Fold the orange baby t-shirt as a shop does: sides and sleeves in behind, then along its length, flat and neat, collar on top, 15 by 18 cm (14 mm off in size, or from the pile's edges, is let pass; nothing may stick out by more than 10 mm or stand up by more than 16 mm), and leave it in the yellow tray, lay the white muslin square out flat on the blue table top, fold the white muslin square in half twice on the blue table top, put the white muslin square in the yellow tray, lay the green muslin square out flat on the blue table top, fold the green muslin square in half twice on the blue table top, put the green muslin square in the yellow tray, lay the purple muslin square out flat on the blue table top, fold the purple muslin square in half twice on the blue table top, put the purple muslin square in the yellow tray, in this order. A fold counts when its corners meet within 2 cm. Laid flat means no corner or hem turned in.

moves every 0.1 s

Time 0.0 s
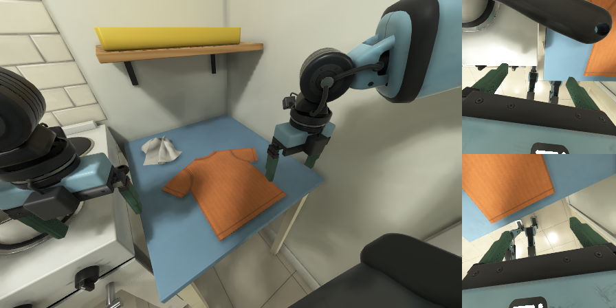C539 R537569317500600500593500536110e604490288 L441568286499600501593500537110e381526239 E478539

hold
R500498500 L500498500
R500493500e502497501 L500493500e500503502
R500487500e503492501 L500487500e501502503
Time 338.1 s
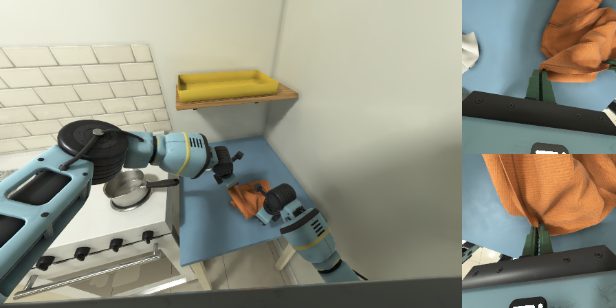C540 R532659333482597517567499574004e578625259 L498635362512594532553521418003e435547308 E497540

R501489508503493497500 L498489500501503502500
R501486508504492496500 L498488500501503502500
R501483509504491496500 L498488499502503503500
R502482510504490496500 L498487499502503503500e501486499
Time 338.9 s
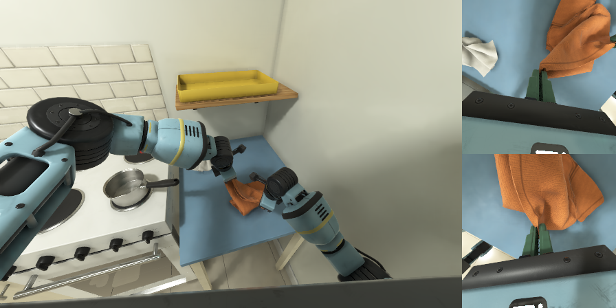C540 R533643343488596527540480590004e582619269 L496622361507593537542531415003e434536307 E497540

R502474514508488496500 L495480499504504504500
R502472515508488496500 L495479499504504503500
R502470516508488496500 L495478499505504503500
R502469516509488497500 L495477499505504503500e496479494
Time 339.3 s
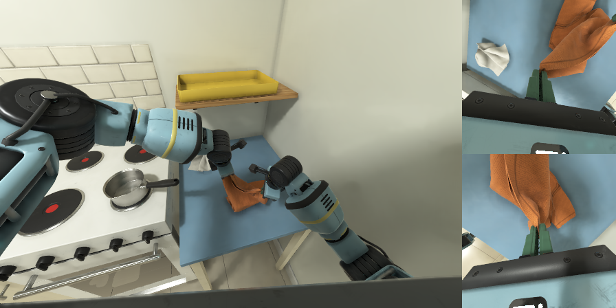C540 R534631349488592536522467592004e585615275 L494612360505590543535539415003e431529305 E497540

R503468517510489497500 L495476498506504503500
R504467517511489498500 L494475498507505503500
R503466517511488498500 L493476498508505503500
R503464518512488499500 L492475499508504503500
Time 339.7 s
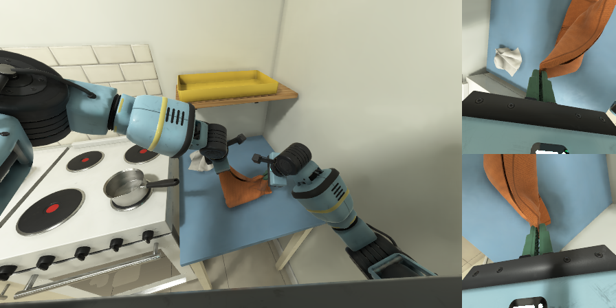C540 R535618356484587547507454588004e589609281 L491603360504586551528548417003e428520302 E497540

R503464518512489499500 L492474498508504503500e492479491
R504464517512490500500 L493474498509503502500e493479490
R503464516511491500500 L494474498509503502500e494480490
R502464515511492500500 L494475499509503503500
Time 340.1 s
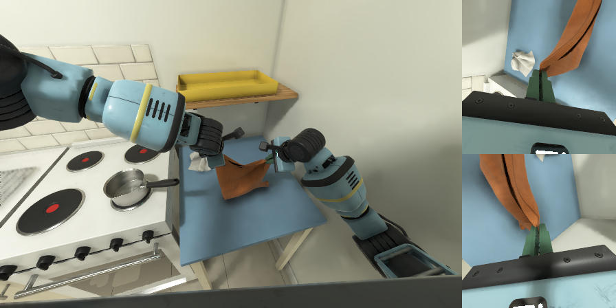C540 R537602363477578558493439579004e593603285 L488592359504579562522559423003e425511298 E497540

R500466514510494501500 L495476500508502503500
R500465513510495501500 L497475501508501502500
R499467511510496501500e499492507 L497475501508501502500
R499469510509496502500e498494507 L497477502508501503500
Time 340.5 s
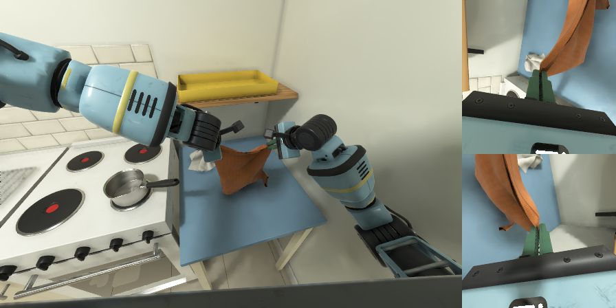C540 R536588368471569567488428569004e594599288 L487581359503571571518569430003e423505295 E497540

R498470510508497502500 L498477503508500502500
R499471509508497501500 L498479503507500502500
R499472508507497501500 L498479503507500502500
R499474507507498502500 L498480503507500502500e502489493
